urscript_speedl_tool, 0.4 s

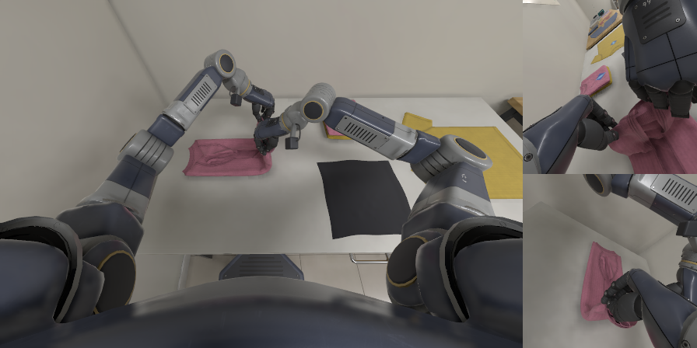R 16 468 357, 1 100 0, -94 1 34, 0, tips 15 53 119, 23 50 124, 2 55 126, -12 47 122, -28 49 109. L 10 468 497, 4 100 0, -98 4 -17, 1, tips 15 -36 125, 22 -53 126, 1 -51 126, -13 -48 121, -28 -49 109. Base. Head 0 60. Camera 1408, 0 87 50, 100 0 0

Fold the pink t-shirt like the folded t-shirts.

speedl(in_tool([0.047, 0.125, -0.039, 0.00, 0.00, 0.00]), a=5) # right
rq_move(255) # right
set_thumb([0.000, 0.000, 0.000]) # right
set_index([0.000, 0.000, 0.000]) # right
set_middle([0.000, 0.000, 0.000]) # right
set_ring([0.000, 0.000, 0.000]) # right
set_little([0.000, 0.000, 0.000]) # right
speedl(in_tool([-0.023, 0.127, -0.045, 0.14, 0.00, 0.00]), a=5) # left
rq_move(255) # left
set_thumb([0.000, 0.000, 0.000]) # left
set_index([0.000, 0.000, 0.000]) # left
set_middle([0.000, 0.000, 0.000]) # left
set_ring([0.000, 0.000, 0.000]) # left
set_little([0.000, 0.000, 0.000]) # left
set_base([0.000, 0.000, 0.000])
set_head([0.00, 0.00])
